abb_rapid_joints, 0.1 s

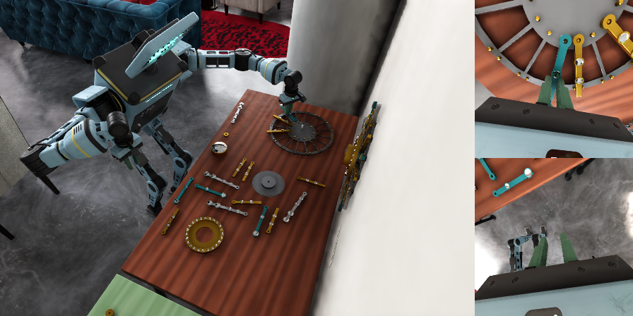R joints 139 78 -81 131 -70 106 -124, 356 -344 197, 1 0 -100, 0 -100 0, 26. L joints 115 48 -82 54 85 -90 -22, 626 476 41, -1 0 -100, -47 -88 1, 11. Torso joints 344. Base. Camera 1160 -760 1120, -39 55 -74, 82 58 0
T_ROB_R: MoveAbsJ [138.7,77.6,-81.5,130.8,-70.4,106.4,-123.8], vmax, fine, tool0;
T_ROB_R: g_MoveTo 25.9;
T_ROB_L: MoveAbsJ [115.2,48.1,-82.4,54.5,85.1,-90.3,-22.1], vmax, fine, tool0;
T_ROB_L: g_MoveTo 11.1;
Set_torso [343.6];
Set_base [0.0,0.0,0.0];

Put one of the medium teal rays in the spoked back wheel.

T_ROB_L: MoveAbsJ [114.7,48.3,-82.3,54.9,85.0,-89.7,-22.1], vmax, fine, tool0;
T_ROB_L: g_MoveTo 0.0;
Set_base [-0.1,0.0,0.0];
